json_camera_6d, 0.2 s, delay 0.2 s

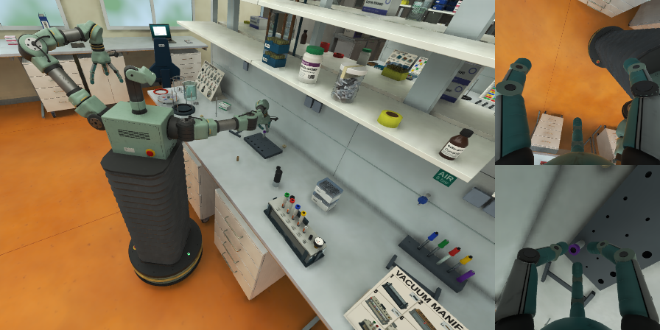R 142 -281 1721, 18 51 84, -70 66 -26, 34, tips 0 -25 147, 22 13 146, -22 12 146. L -807 -497 1286, -11 76 64, 99 13 1, 142, tips 0 82 147, 71 -41 147, -71 -41 147. Base. Camera 1903, 11 -76 -64
{"right": {"position": [0.142, -0.281, 1.721], "rotation": [0.691, 0.542, -0.479, -0.701, 0.665, -0.259], "gripper": 0.034, "thumb": [0.000, -0.025, 0.147], "index": [0.022, 0.013, 0.146], "middle": [-0.022, 0.012, 0.146]}, "left": {"position": [-0.807, -0.497, 1.286], "rotation": [0.082, -0.637, 0.766, 0.991, 0.135, 0.006], "gripper": 0.142, "thumb": [0.000, 0.082, 0.147], "index": [0.071, -0.041, 0.147], "middle": [-0.071, -0.041, 0.147]}, "base": [0.000, 0.000, 0.000]}

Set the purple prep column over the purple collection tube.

{"right": {"position": [0.137, -0.287, 1.752], "rotation": [0.723, 0.513, -0.463, -0.664, 0.700, -0.262], "gripper": 0.035, "thumb": [0.000, -0.025, 0.147], "index": [0.022, 0.013, 0.146], "middle": [-0.022, 0.012, 0.146]}, "left": {"position": [-0.807, -0.497, 1.286], "rotation": [0.082, -0.637, 0.766, 0.991, 0.134, 0.005], "gripper": 0.142, "thumb": [0.000, 0.082, 0.147], "index": [0.071, -0.041, 0.147], "middle": [-0.071, -0.041, 0.147]}, "base": [0.000, 0.000, 0.000]}
